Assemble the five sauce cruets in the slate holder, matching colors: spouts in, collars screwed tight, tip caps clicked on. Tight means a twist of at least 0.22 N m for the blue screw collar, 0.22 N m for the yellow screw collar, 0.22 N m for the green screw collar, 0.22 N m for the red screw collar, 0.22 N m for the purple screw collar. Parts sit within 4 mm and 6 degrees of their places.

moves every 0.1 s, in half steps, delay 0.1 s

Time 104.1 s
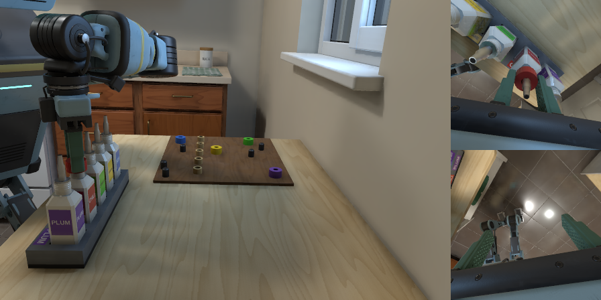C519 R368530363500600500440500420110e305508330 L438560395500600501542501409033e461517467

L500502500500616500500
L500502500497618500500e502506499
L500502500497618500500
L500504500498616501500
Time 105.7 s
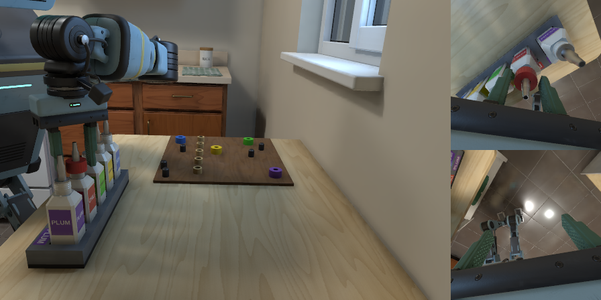C519 R368530363500600500440500420110e305508330 L438560395500600500434500425044e462520467

L500502500501384502500e499492498
L502500499501382502500
L502498499500382500500
L500498500500384500500e500488500
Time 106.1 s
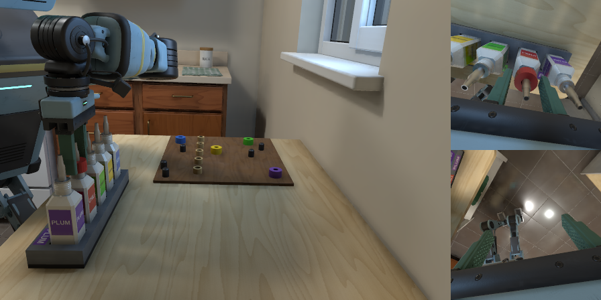C519 R368530363500600500440500420110e305508330 L438561395499600501505501400044e462518467

L500500500500384500500
L500500500500382500500e497486500
L500502500501382502500
L502498499501384502500e496484498
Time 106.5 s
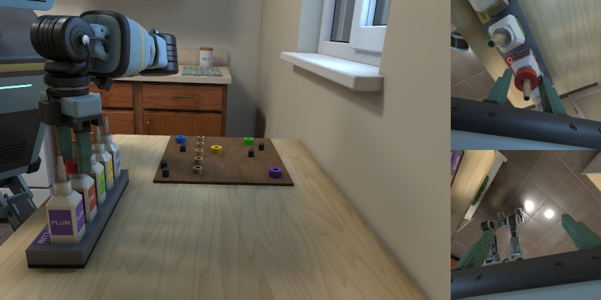C519 R368530363500600500440500420110e305508330 L438561395500600500580500440044e461516468

L502498499500384500500
L500500500500382500500
L500500500501382502500e499488506
L500500500501384502500
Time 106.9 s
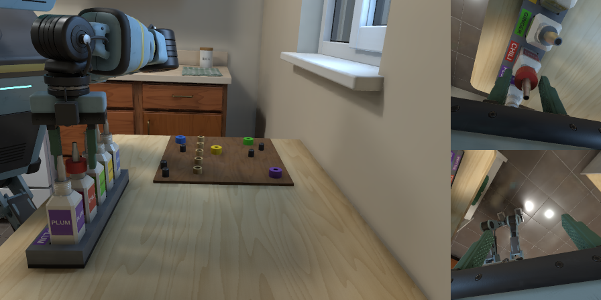C519 R368530363500600500440500420110e305508330 L438561395499600500594501535044e461514468

L500500500500384500500
L500500500500382500500e498482507
L501498502500382500500
L500498500500382500500
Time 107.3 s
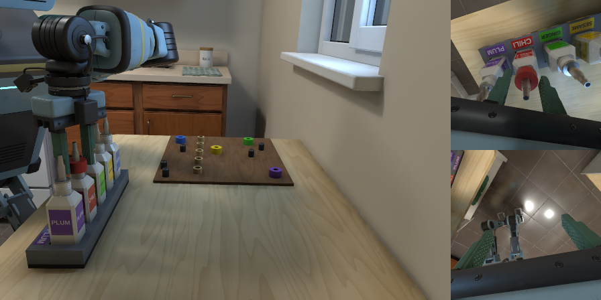C519 R368530363500600500440500420110e305508330 L438560395499600500533500594044e461510469

L500500500501382502500e495480504
L500500500501384502500
L500500500500394500500
L498500501500434500500
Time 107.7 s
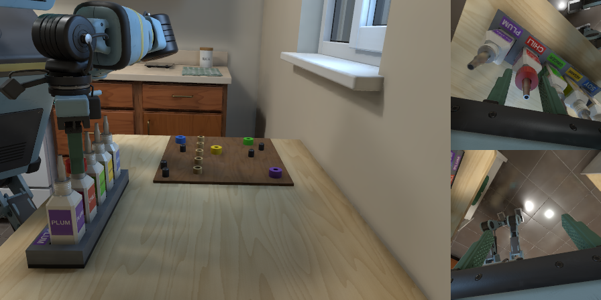C519 R368530363500600500440500420110e305508330 L438560395499600500449499586044e459506469

L500500500500476500500
hold
L500500500
L500500500500500500475
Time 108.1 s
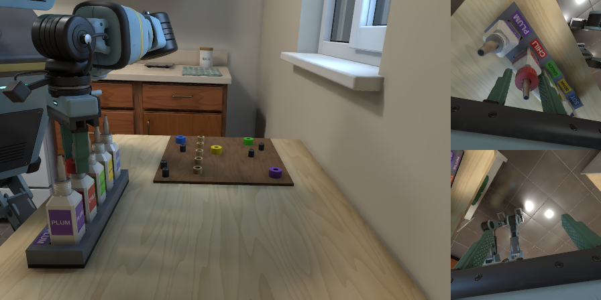C519 R368530363500600500440500420110e305508330 L438560395499600500433500574044e459505469

hold
hold
hold
L500500500500508500500
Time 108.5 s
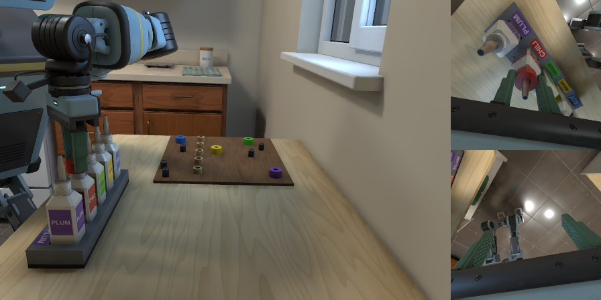C519 R368530363500600500440500420110e305508330 L438560395499600500433499574033e459505469

L500500500500548500500e501504502
L500500500500592500500
L500500500500612500500e504514499
L500500500500616500500
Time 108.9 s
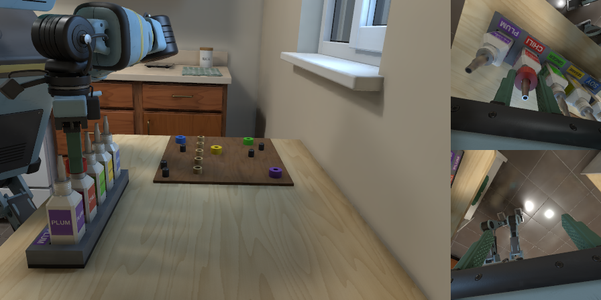C519 R368530363500600500440500420110e305508330 L438560395499600500473499596033e460507469

L500502500498618501500
L500502500500618500500e503516497
L500502500499618498500
L499502498499618498500
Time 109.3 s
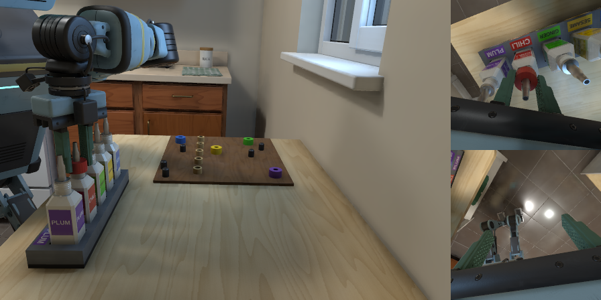C519 R368530363500600500440500420110e305508330 L438561395499600501557500582033e461511469

L502502499500618500500e502516496
L500502497500618500500
L499502498500616500500e500510497
L500502500497616500500
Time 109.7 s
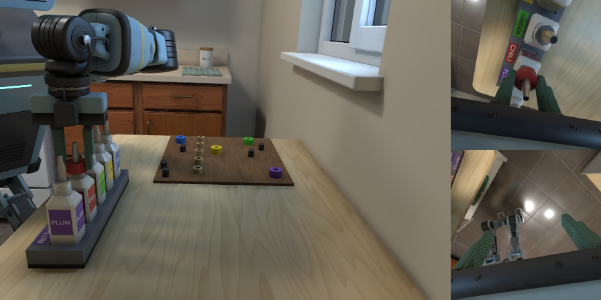C519 R368530363500600500440500420110e305508330 L438561395499600501600501508033e461514468

L500502500498618501500
L500502500500618500500e502512499
L499502498499618498500
L500502500500618500500e502506499
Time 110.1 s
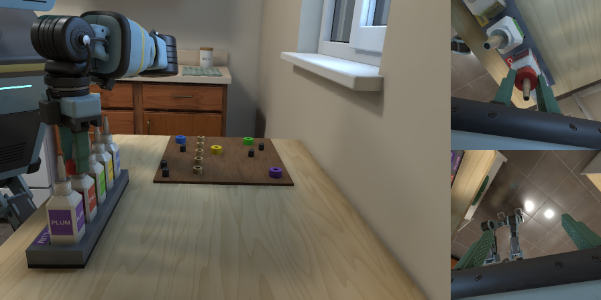C519 R368530363500600500440500420110e305508330 L438561395500600501569501428033e461517467

L500502500500618500500
L500502500498618501500
L500502500498616501500e503506503
L500502500498616501500
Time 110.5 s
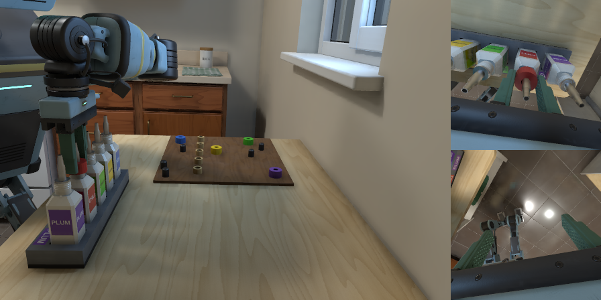C519 R368530363500600500440500420110e305508330 L438561395500600501488501401033e462519467

L500502500499616498500
L500502500500608500500
L500502500498568501500
L500502500498524501500
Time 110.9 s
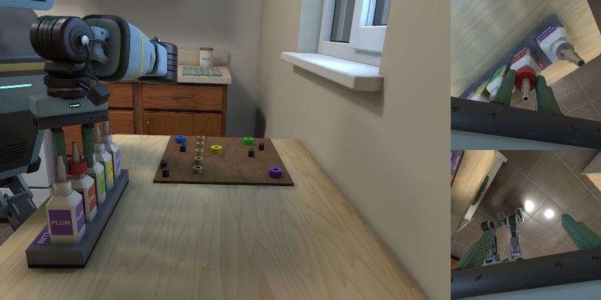C519 R368530363500600500440500420110e305508330 L438561395500600501420501440033e462521467

hold
hold
L500502500500500500511
hold
hold
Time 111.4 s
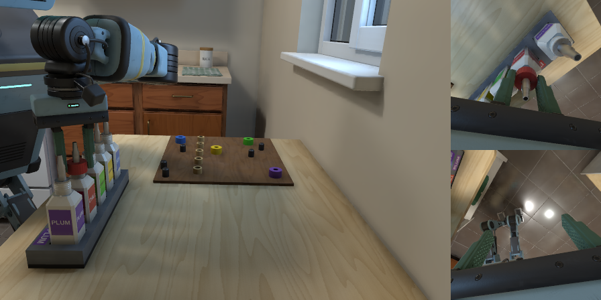C519 R368530363500600500440500420110e305508330 L438561395500600500417500444033e462521467

hold
L500500500500474500500e501492504
L499500498500428500500
L499498498500396500500
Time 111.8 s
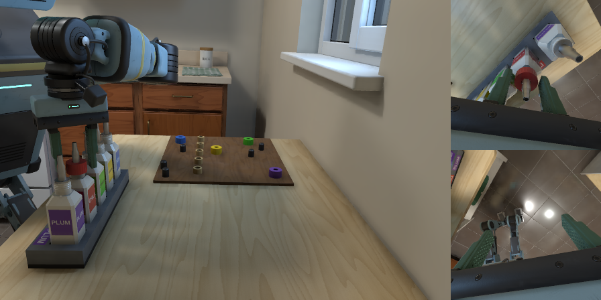C519 R368530363500600500440500420110e305508330 L438561395500600500422500438044e462521467

L500498500500384500500e500490503
L500500500500382500500
L500500500500382500500e500488503
L499500498501384502500
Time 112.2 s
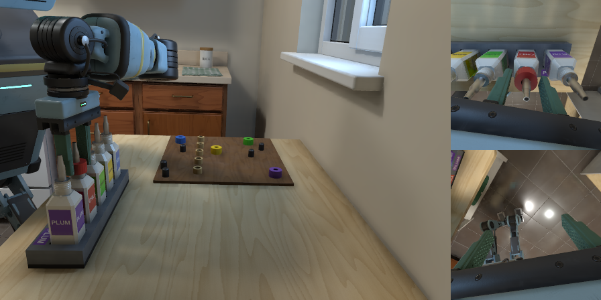C519 R368530363500600500440500420110e305508330 L438561395500600500494500400044e462519467

L502498499501384502500
L500500500500382500500e497488500
L500500500500382500500
L500500500500384500500e498488501
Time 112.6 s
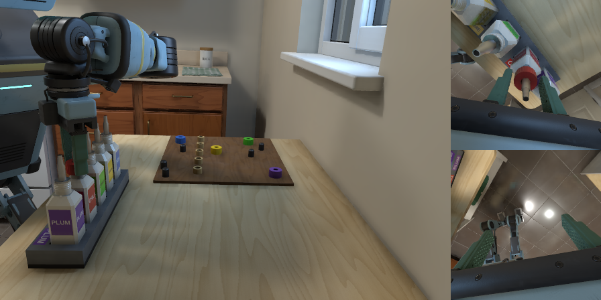C519 R368530363500600500440500420110e305508330 L438561395500600501573501432044e461517467

L502500499500382500500
L502500499500382500500e498484504
L500500500501382502500
L501498502501382502500
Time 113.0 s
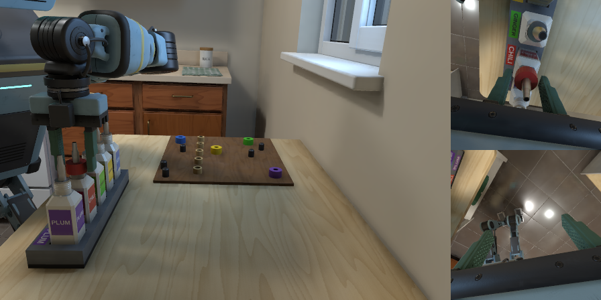C519 R368530363500600500440500420110e305508330 L438561395500600500599500513044e461514468

L501500502500384500500e499486506
L500500500500384500500
L500500500500382500500e497484503
L500500500500382500500
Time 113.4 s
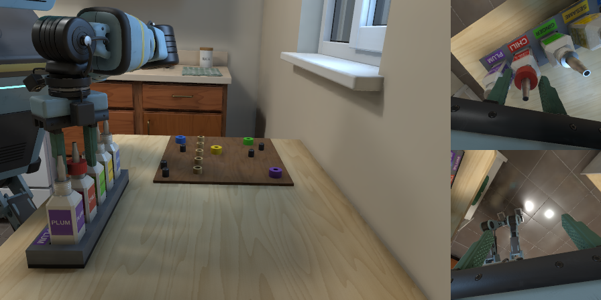C519 R368530363500600500440500420110e305508330 L438561395499600500553500585044e461511469

L500500500500384500500e497482505
L500498500500384500500
L498498501500384500500e495480504
L498500501498410501500
